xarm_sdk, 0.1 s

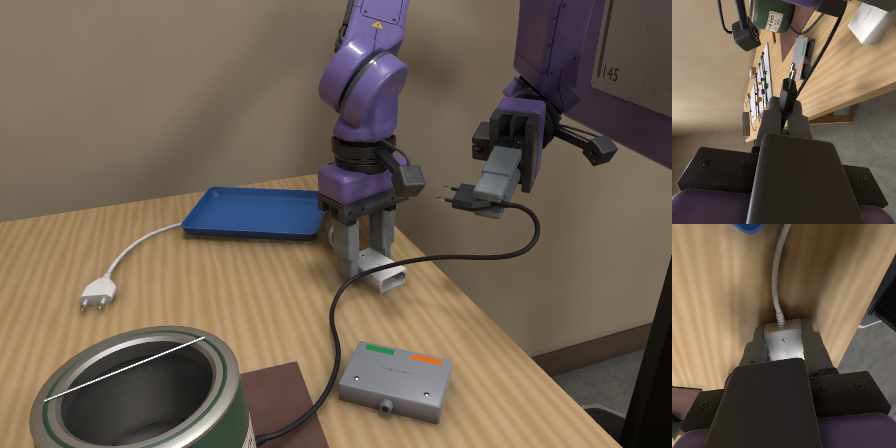R 472 42 15, 0 0 -100, -87 -49 0, 39. L 351 103 111, 60 74 -31, -19 -25 -95, 13. Camera 579 595 344, -12 -89 -45, -99 15 -3
right.set_servo_cartesian([472.5, 41.5, 14.8, -179.9, 0.1, -60.9])
right.set_gripper_position(355)
left.set_servo_cartesian([351.1, 103.1, 110.7, -108.0, -0.5, -38.7])
left.set_gripper_position(114)

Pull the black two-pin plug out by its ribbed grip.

right.set_servo_cartesian([472.7, 41.5, 14.7, -179.9, 0.0, -60.9])
right.set_gripper_position(509)
left.set_servo_cartesian([351.1, 103.1, 110.8, -108.0, -0.6, -38.7])
left.set_gripper_position(0)
